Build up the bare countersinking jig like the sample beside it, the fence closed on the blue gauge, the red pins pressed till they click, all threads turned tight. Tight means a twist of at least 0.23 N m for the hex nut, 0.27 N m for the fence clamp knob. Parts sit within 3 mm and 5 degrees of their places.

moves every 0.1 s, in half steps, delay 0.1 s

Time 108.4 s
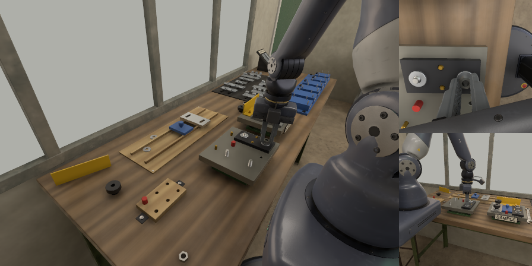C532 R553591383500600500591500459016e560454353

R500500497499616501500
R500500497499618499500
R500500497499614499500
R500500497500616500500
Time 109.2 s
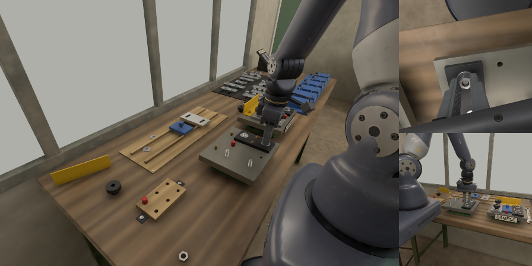C532 R553591382500600500444499417016e560454353

R501500499499568499500
hold
R501500499500504500500
hold
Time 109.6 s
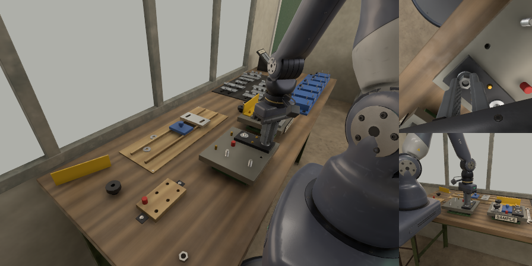C532 R553591382500600499410499456016e560454353

hold
R501500499500500500510
R501500499500500500508
R500500500
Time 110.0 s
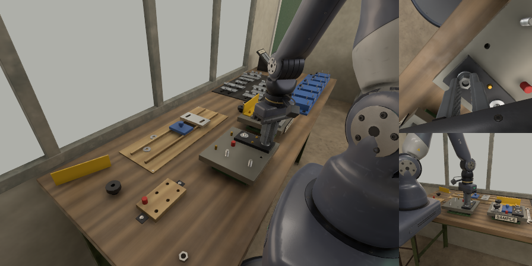C532 R553591382500600500410499457020e560454353

R499500501500498500500
R499500501500490500500
R500500500500452500500
R501498499500408500500
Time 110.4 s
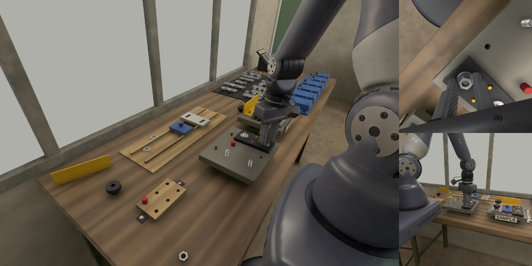C532 R553591382500600499411499454024e560454353

R501498499500388500500
R500500500500384500500
R500500500501386501500
R500500500501384501500
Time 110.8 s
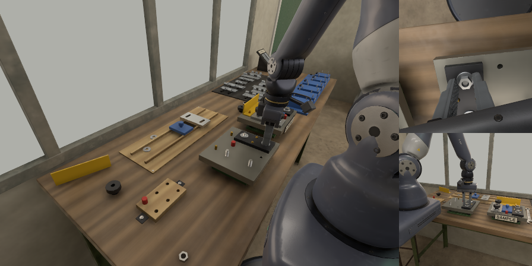C532 R553591382500600499467499405024e560454353

R501500499500382500500
R500500500500384500500
R500498500500384500500
R500498500500384500500
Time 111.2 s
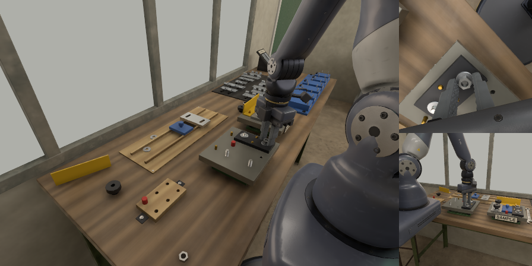C532 R553591382500600499551500414024e560454353

R500500500500382500500
R500500500499384501500
R501500499499384501500
R501500499501384501500
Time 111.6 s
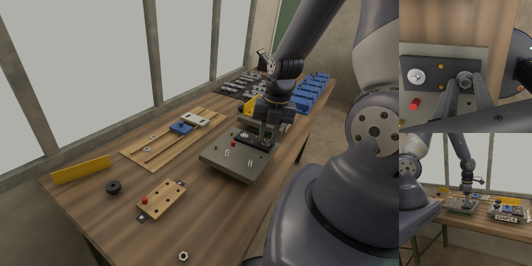C532 R553591382500600499599500485024e560454354

R501500499501386501500
R500498500500384500500
R500500500500382500500
R500500500500384500500
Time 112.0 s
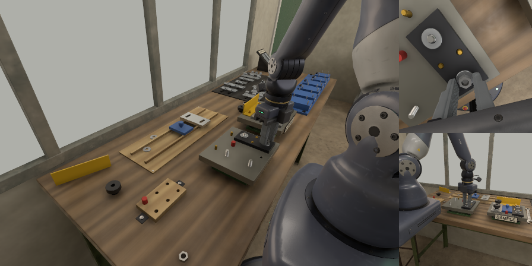C532 R553591382500600499575501566024e560454353

R501500499500384500500
R500498500501384501500
R499500499501384501500
R501500499500386500500
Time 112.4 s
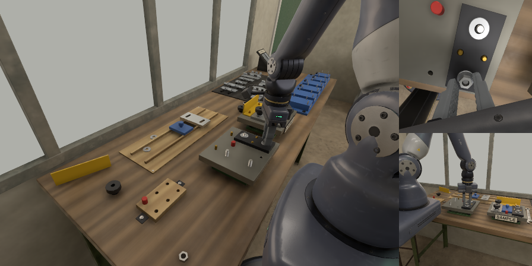C532 R553591382500600499498501600024e560454353

R501500499500384500500
R500498500501392501500
R500500500501432501500
R500500500500474500476
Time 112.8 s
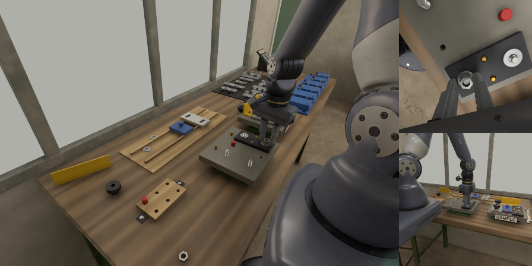C532 R553591382500600499424500565024e560454353

hold
hold
hold
R501500499500510500500
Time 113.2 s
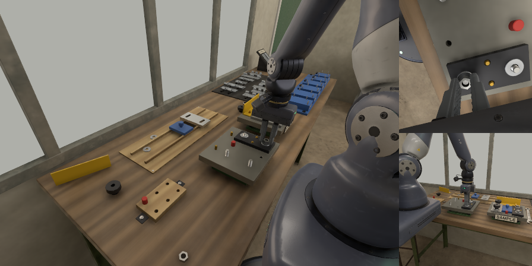C532 R553591382500600499417500556016e560454353

R501500499500550500500
R501500499500592500500
R501500499499610499500
R501500499499614499500
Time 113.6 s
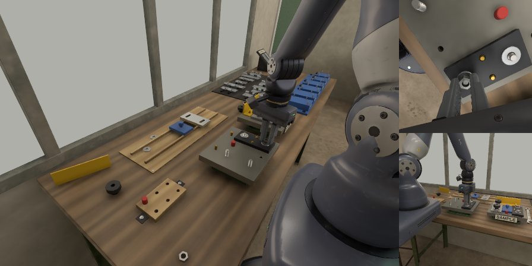C532 R553591382500600499442500582016e560454353

R501500499499618499500
R501500499499618499500
R501500499499616499500
R501500499499614499500
